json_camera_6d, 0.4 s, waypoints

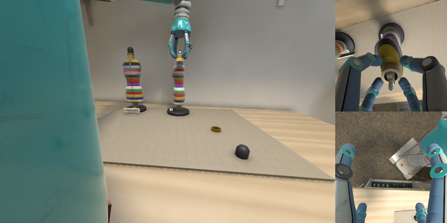R 318 -126 -192, -12 99 -2, -63 -6 77, 126, tips 0 -73 123, 72 0 123, 0 72 123, -72 0 123. L 53 -243 487, -1 95 31, 91 -12 40, 40, tips 0 27 123, 27 0 123, 0 -27 123, -26 0 123. Base. Head 56 18. Camera 189, 0 -95 -31
{"right": {"position": [0.318, -0.126, -0.192], "rotation": [-0.768, -0.101, -0.632, -0.629, -0.060, 0.775], "gripper": 0.126, "thumb": [0.000, -0.073, 0.123], "index": [0.072, 0.000, 0.123], "middle": [0.000, 0.072, 0.123], "ring": [-0.072, 0.000, 0.123]}, "left": {"position": [0.053, -0.243, 0.487], "rotation": [-0.423, -0.283, 0.861, 0.906, -0.125, 0.404], "gripper": 0.040, "thumb": [0.000, 0.027, 0.123], "index": [0.027, 0.000, 0.123], "middle": [0.000, -0.027, 0.123], "ring": [-0.026, 0.000, 0.123]}, "base": [0.000, 0.000, 0.000], "head": [0.969, 0.318]}

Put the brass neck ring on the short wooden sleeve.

{"right": {"position": [0.318, -0.126, -0.192], "rotation": [-0.768, -0.101, -0.632, -0.629, -0.060, 0.775], "gripper": 0.126, "thumb": [0.000, -0.073, 0.123], "index": [0.072, 0.000, 0.123], "middle": [0.000, 0.072, 0.123], "ring": [-0.072, 0.000, 0.123]}, "left": {"position": [0.054, -0.271, 0.478], "rotation": [-0.427, -0.282, 0.859, 0.904, -0.126, 0.408], "gripper": 0.041, "thumb": [0.000, 0.027, 0.123], "index": [0.027, 0.000, 0.123], "middle": [0.000, -0.027, 0.123], "ring": [-0.026, 0.000, 0.123]}, "base": [0.000, 0.000, 0.000], "head": [0.967, 0.320]}
